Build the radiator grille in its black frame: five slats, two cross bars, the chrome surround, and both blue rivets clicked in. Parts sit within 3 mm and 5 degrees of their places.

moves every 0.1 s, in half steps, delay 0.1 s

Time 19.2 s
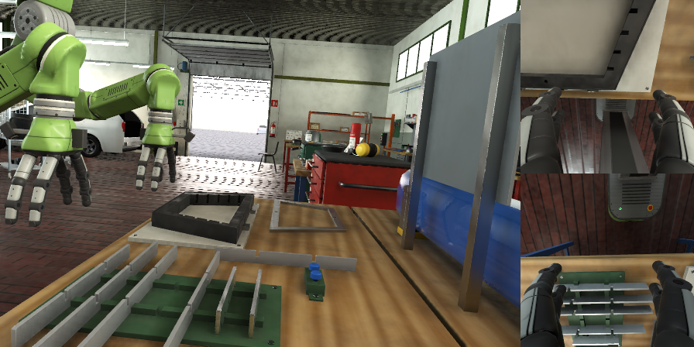C507 R413538406500600500507500600126t518426647i518574647m482574647r482426647e343503423 L434538493500600500492500400126t518574647i518426647m482426647r482574647e363492517

R497498501 L497498501
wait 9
B503503500
B510511500
R501500503 B520521500
B529530499
B536537499
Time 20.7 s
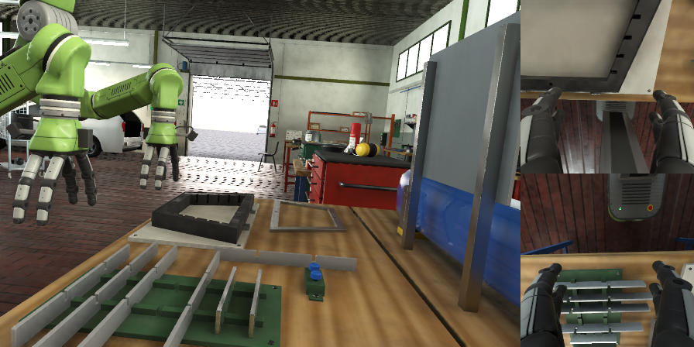C507 R418538411500600501507499600126t518426647i518574647m482574647r482426647e352503430 L439537497501600500492500400126t518574647i518426647m482426647r482574647e371492524

B540542499
B541543499
B540541499
B536537500
B529530500
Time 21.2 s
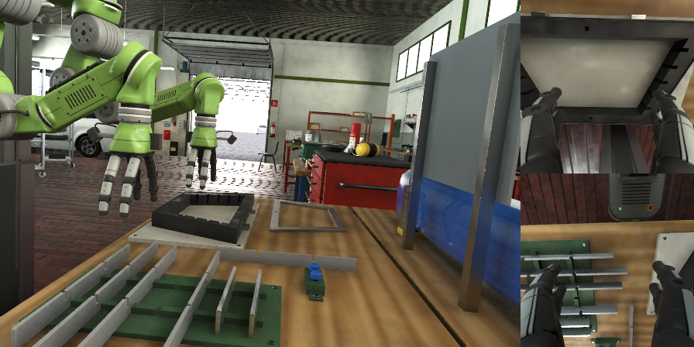C507 R443538433499600500508500600126t518426647i518574647m482574647r482426647e374503451 L465539519500600500492500400126t518574647i518426647m482426647r482574647e394492544

B520521500
B510511500
hold
hold
L496498495
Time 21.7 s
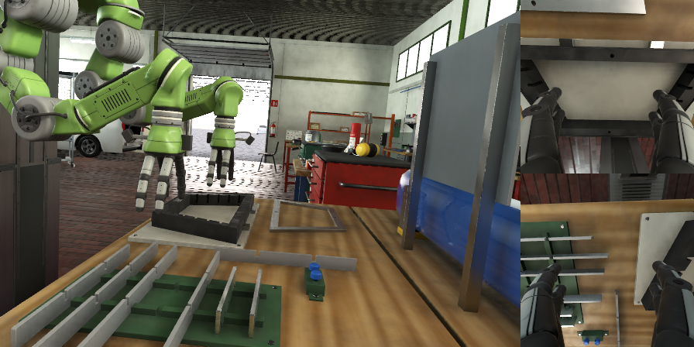C507 R451538440500600500507500600126t518426647i518574647m482574647r482426647e380503456 L472538526500600500492500400126t518574647i518426647m482426647r482574647e400492550

hold
hold
hold
hold
hold
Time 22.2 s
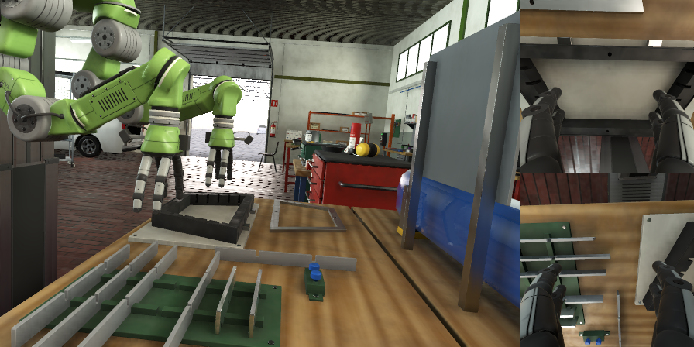C507 R451539439500600500507500600126t518426647i518574647m482574647r482426647e380503456 L472539526500600500492500400126t518574647i518426647m482426647r482574647e401492550

hold
L496498500t500499500i500501500m500501500r500499500
R500500496500496500500t500506500i500494500m500494500r500506500 L499500506500496500500t500494500i500506500m500506500r500494500
R505502491500490500500t500512500i500489500m500489500r500511500 L503502515500490500500t500488500i500512500m500512500r500488500
R506504480500482500500t500511500i500489500m500489500r500511500e506492497 L507502531500480500500t500489500i500511500m500511500r500489500
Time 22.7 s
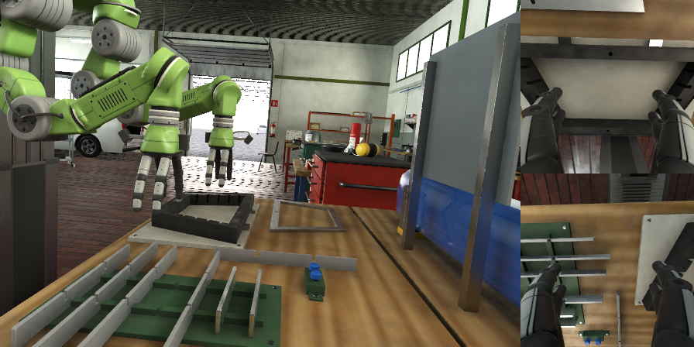C507 R451539438500600500505500600124t518430647i518570647m482570647r482430647e381503456 L472539527500600500494500400124t518570647i518430647m482430647r482570647e401493550

R508504468500472500500t500509499i500490499m500490499r500510499 L507502547500470500500t500491500i500511500m500511500r500489500
R509506462500466500500t500506500i500489500m500489500r500511500 L507504556500464500500t500494500i500511500m500511500r500489500
R508508459498462499500t500505500i500489500m500489500r500511500 L506506557500462500500t500495500i500511500m500511500r500489500
R506506458499462497500t500505500i500488500m500488500r500512500 L508504558501462498500t500495500i500511500m500511500r500489500
R504506459499462497500t500507500i500489500m500489500r500511500 L507506560502462501500t500493500i500511497m500511497r500489497
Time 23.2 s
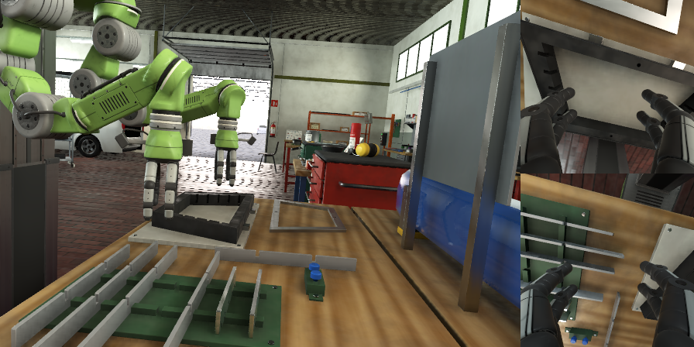C507 R453541429499600500476500597092t518444647i518552647m482552647r482448647e385501453 L475540540500600499524499403092t518556647i518448647m482448647r482552647e400494553

R501506460498462499500t500508500i500489500m500489500r500511500 L507504560502462501500t500492500i500511493m500511493r500489493
R501506460498462499500t500508500i500488500m500488500r500512500 L505504559503460499500t500492500i500512487m500512487r500488487
R499508459500462500500t500509500i500488500m500488500r500512500 L505504559501462498500t500491497i500511487m500511487r500489487
R496508460500462500500t500509500i500488500m500488500r500512500 L505504559500462500500t500491493i500504493m500504493r500496493
R495506461498464499500t500509500i500488500m500488500r500512500 L503506558502462501500t500491490i500503496m500503496r500497496
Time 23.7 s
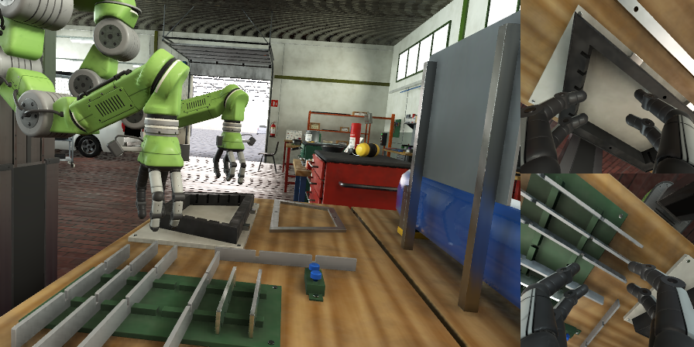C507 R454543418499600501443499582062t518456647i518534647m482534647r482466647e388500450 L477541556500600499558499418059t518543645i518468633m482468633r482532633e402496556

R494508461498464499500t500511500i500489500m500489500r500511500 L503504558503462499500t500490487
R491508461498462499500t500512500i500494500m500494500r500506500 L501504557501462498500t500488495i500508497m500508497r500492497
R489506460498462499500t500512500i500496500m500496500r500504500 L501504559500460500500t500502501i500500499m500500499r500500499
R487506461500462500500t500503499i500493498m500493498r500507498 L501506559502460501500t500502499
R487508461500462500500t500513496i500478492m500478492r500522492 L502504560503462499500t500499496i500502499m500502499r500498499
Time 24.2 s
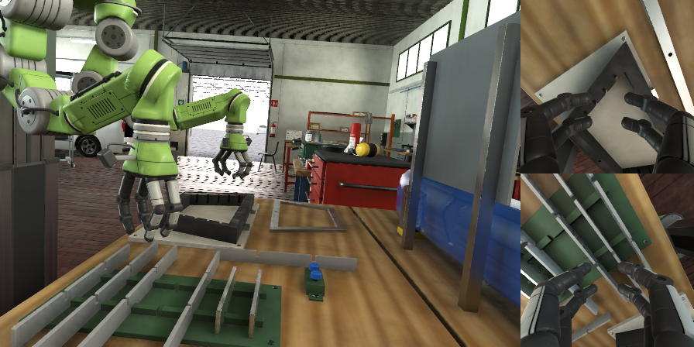C507 R452545407500600500418499557033t518474647i518523647m482523647r482477647e389498447 L478543572500600499583500445045t518533636i518471630m482471630r482529630e404497560

R486508463498462499500t500504500i500501500m500501500r500499500 L501504559500462500500t500490496i500513495m500513495r500487495
R482506461498464499500t500509498i500493497m500493497r500507497 L500504556500464500500t500499498i500499501m500499501r500501501
R480506465500466500500t500498502i500511504m500511504r500489504 L497504553503466499500t500502499
R481506467500468500500 L497502548503470499500
R483506473498472499500 L497502539501474498500
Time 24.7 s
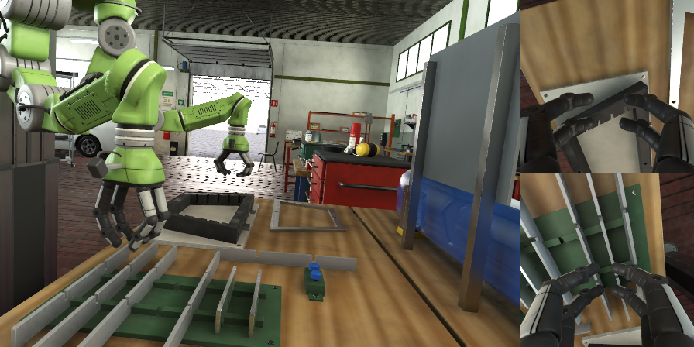C507 R448548397499600501403499525019t518480646i518516645m482516645r482484645e389497445 L479544588500600500597500476043t518530631i518472630m482472630r482528630e407499564

R484504478498478499500i500504501m500504501r500496501 L497502532500478500500
R488508485500484500500 L499500524502486501500i500499500m500499500r500501500
R492514489500488500500 L499500515502492501500
R495524493 L498500508501494498500
R496530495498496499500
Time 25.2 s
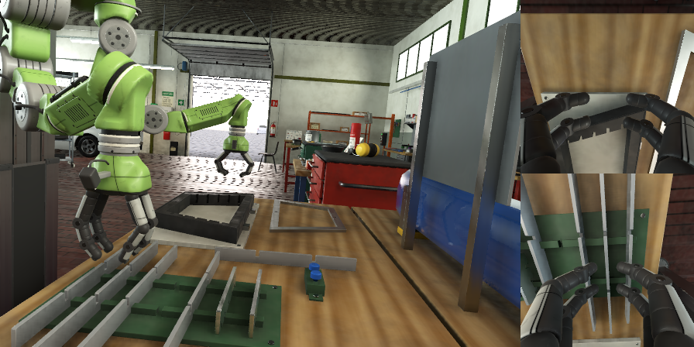C507 R445551392500600501400500508027t518478647i518522647m482522647r482478647e389498443 L479545594499600500600501491046t518531631i518469631m482469631r482531631e409499566

R496524498
R497516501500500500500
hold
hold
hold
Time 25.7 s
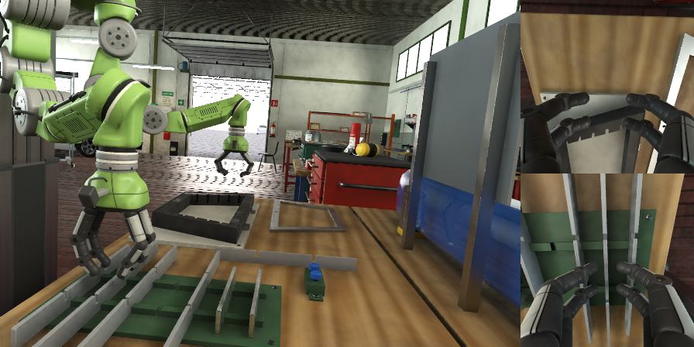C507 R445556391500600500400500507027t518478647i518522647m482522647r482478647e389500444 L479545594500600500600500492046t518531631i518469631m482469631r482531631e408499566

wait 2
R497498501 L497498501
hold
R497498501 L497498501
L497498501
hold
Rt500503500i500497500m500497500r500503500
R497504501t500505500i500494500m500494500r500506500
R497508501t500505500
R500516500t500505500i500494500m500494500r500506500
